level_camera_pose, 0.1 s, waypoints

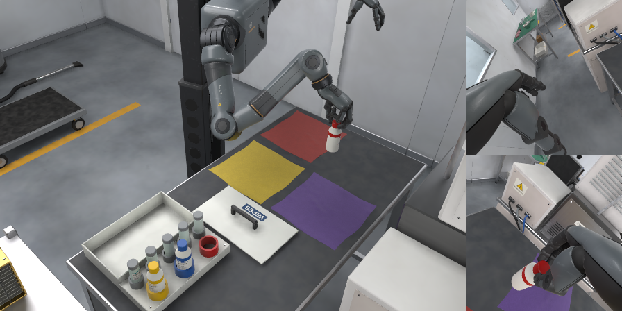R 333 804 1171, 1 100 0, 83 -1 -55, 19, tips 17 28 123, 25 64 125, 6 63 124, -13 42 57. L 514 680 1672, -1 100 0, -91 -1 41, 96, tips 17 13 122, 29 -106 123, 6 -107 125, -18 -107 121. Base. Camera 1039, 0 63 78, 100 0 0
R583701543501600500583499445019t500500500i500500500m500500500r500500500 L629670668499600500409499541096t500500500i500500500m500500500r500500500 B500500500

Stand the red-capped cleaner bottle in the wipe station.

R573700528501600499581499441004t502513497i499492498m500493498r500499501 L629670668500600500409500541096
